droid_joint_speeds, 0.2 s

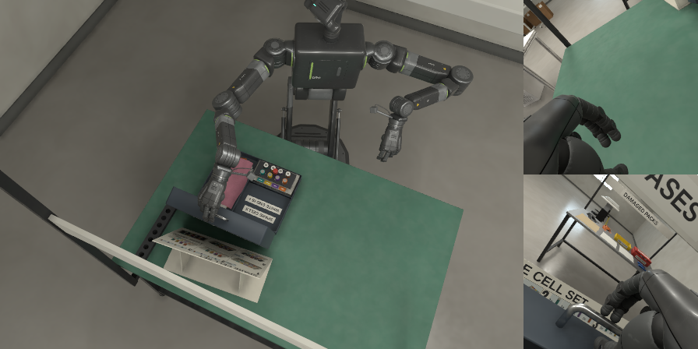R joints 88 37 -57 52 36 -62 35, 736 -427 1151, 34 -15 -93, 85 -36 38, 24, tips 15 28 124, 23 66 125, 6 66 125, -10 41 66, -21 39 60. L joints 70 75 -66 138 59 -71 58, 382 235 1002, 1 -7 -100, -99 14 -2, 27, tips 15 -26 124, 23 -67 125, 6 -68 125, -10 -41 66, -22 -39 59. Torso joints 313. Base. Camera 1273 -220 2564, -44 -2 -90, -3 100 -1

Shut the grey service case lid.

[-0.02, 0.01, 0.00, 0.02, -0.01, 0.01, 0.02, 0.85, 0.000, 0.013, 0.000, 0.000, -0.010, 0.000, 0.000, -0.012, 0.000, 0.000, 0.000, 0.000, 0.000, 0.000, 0.000, 0.00, 0.00, 0.00, 0.00, 0.00, 0.00, 0.00, 0.72, 0.000, 0.000, 0.000, 0.000, 0.000, 0.000, 0.000, 0.000, 0.000, 0.000, 0.000, 0.000, 0.000, 0.000, 0.000, 0.000, 0.000, 0.000, 0.00]
